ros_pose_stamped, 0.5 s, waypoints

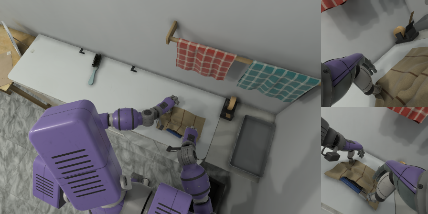R 388 -135 887, 9 16 -98, 100 -1 9, 45, tips 15 17 125, 21 77 126, 4 77 125, -12 78 121. L 546 -3 826, 37 -16 -91, -85 33 -41, 40, tips 15 -19 124, 21 -74 125, 4 -75 125, -12 -75 122. Base. Camera 144 -190 1965, 30 21 -93, 39 -92 -8
right_pose: {position: {x: 0.3882, y: -0.1346, z: 0.8874}, orientation: {x: -0.704, y: -0.704, z: -0.089, w: 0.027}}
right_gripper: {position: 0.0451}
right_thumb: {thumb_x: 0.0150, thumb_y: 0.0168, thumb_z: 0.1247}
right_index: {index_x: 0.0213, index_y: 0.0768, index_z: 0.1257}
right_middle: {middle_x: 0.0043, middle_y: 0.0771, middle_z: 0.1254}
right_ring: {ring_x: -0.0124, ring_y: 0.0777, ring_z: 0.1213}
left_pose: {position: {x: 0.5455, y: -0.0033, z: 0.8264}, orientation: {x: -0.550, y: 0.809, z: -0.175, w: 0.112}}
left_gripper: {position: 0.0401}
left_thumb: {thumb_x: 0.0153, thumb_y: -0.0191, thumb_z: 0.1242}
left_index: {index_x: 0.0214, index_y: -0.0738, index_z: 0.1253}
left_middle: {middle_x: 0.0041, middle_y: -0.0746, middle_z: 0.1254}
left_ring: {ring_x: -0.0123, ring_y: -0.0750, ring_z: 0.1215}
base: {forward: 0.0000, left: 0.0000, turn_left: 0.000}

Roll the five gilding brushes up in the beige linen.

right_pose: {position: {x: 0.3882, y: -0.1348, z: 0.8874}, orientation: {x: -0.704, y: -0.704, z: -0.089, w: 0.027}}
right_thumb: {thumb_x: 0.0149, thumb_y: 0.0170, thumb_z: 0.1247}
right_index: {index_x: 0.0213, index_y: 0.0766, index_z: 0.1256}
right_middle: {middle_x: 0.0045, middle_y: 0.0768, middle_z: 0.1252}
right_ring: {ring_x: -0.0124, ring_y: 0.0775, ring_z: 0.1213}
left_pose: {position: {x: 0.5453, y: -0.0181, z: 0.8384}, orientation: {x: -0.633, y: 0.735, z: -0.187, w: 0.155}}
left_gripper: {position: 0.0405}
left_thumb: {thumb_x: 0.0148, thumb_y: -0.0187, thumb_z: 0.1243}
left_index: {index_x: 0.0214, index_y: -0.0739, index_z: 0.1253}
left_middle: {middle_x: 0.0036, middle_y: -0.0751, middle_z: 0.1248}
left_ring: {ring_x: -0.0122, ring_y: -0.0751, ring_z: 0.1215}
